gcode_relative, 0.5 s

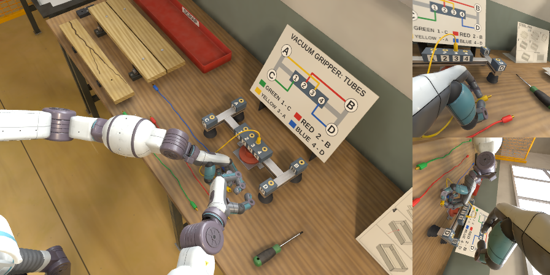R 707 -301 233, 89 -18 -41, 24 97 8, 9, tips 24 37 134, 26 79 135, 9 54 93. L 724 -187 33, -7 -66 -75, -100 7 3, 0, tips 26 -43 133, 27 -69 136, 9 -56 78. Camera 321 -635 1229, 32 46 -83, 82 -57 0

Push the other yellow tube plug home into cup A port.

T1 G91 G1 X0.0 Y0.1 Z0.0 A0.0 B0.0 C0.0 S9.7
T2 G91 G1 X0.3 Y-0.8 Z-24.4 A-0.5 B-0.1 C-0.1 S0.0
T2 M100 (thumb) -3.0 12.0 5.8
T2 M100 (index) -2.3 -10.9 6.8
T2 M100 (middle) 0.0 -1.1 -1.2
